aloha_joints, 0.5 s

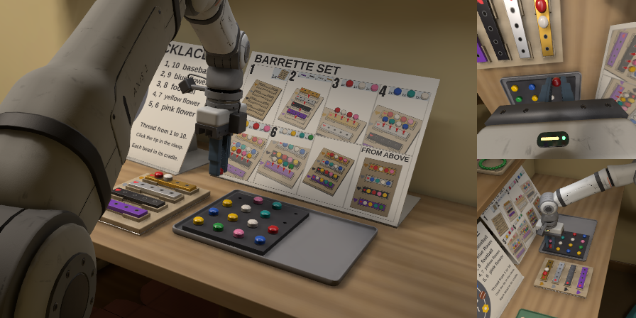R joints -42 53 63 0 64 108, 570 464 75, -1 0 -100, 91 42 -1, 17. Torso joints 443. Camera -9 -343 419, 58 75 -31, 80 -59 8
[-0.737, 0.920, 1.102, 0.003, 1.124, 1.878, 0.15, 0.443]

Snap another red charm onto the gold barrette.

[-0.848, 0.971, 1.016, 0.007, 1.157, 1.987, 0.00, 0.443]
